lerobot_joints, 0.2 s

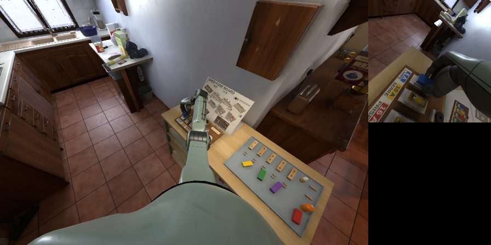R joints -11 50 48 28 -73 -50, 794 238 900, 0 0 -100, 53 85 0, 22, tips 20 35 149, 31 75 150, 8 76 149, -14 52 67. Torso joints 637. Base. Camera 103 24 1614, 62 21 -76, 32 -95 0
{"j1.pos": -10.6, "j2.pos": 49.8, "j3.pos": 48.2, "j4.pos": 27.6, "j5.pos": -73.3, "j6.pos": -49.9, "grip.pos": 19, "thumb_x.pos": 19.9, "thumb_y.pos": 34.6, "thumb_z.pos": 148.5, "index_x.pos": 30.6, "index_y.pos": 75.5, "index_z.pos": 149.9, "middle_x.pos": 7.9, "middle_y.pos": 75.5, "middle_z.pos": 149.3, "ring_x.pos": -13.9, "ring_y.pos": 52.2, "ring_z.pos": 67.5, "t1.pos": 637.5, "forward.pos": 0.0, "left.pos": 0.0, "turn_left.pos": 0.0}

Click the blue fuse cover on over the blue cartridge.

{"j1.pos": -10.6, "j2.pos": 50.1, "j3.pos": 46.3, "j4.pos": 27.9, "j5.pos": -71.8, "j6.pos": -50.8, "grip.pos": 6, "thumb_x.pos": 21.1, "thumb_y.pos": 53.1, "thumb_z.pos": 143.5, "index_x.pos": 29.2, "index_y.pos": 65.4, "index_z.pos": 146.9, "middle_x.pos": 7.6, "middle_y.pos": 68.0, "middle_z.pos": 146.0, "ring_x.pos": -13.8, "ring_y.pos": 51.5, "ring_z.pos": 67.5, "t1.pos": 637.4, "forward.pos": 0.1, "left.pos": 0.0, "turn_left.pos": 0.0}
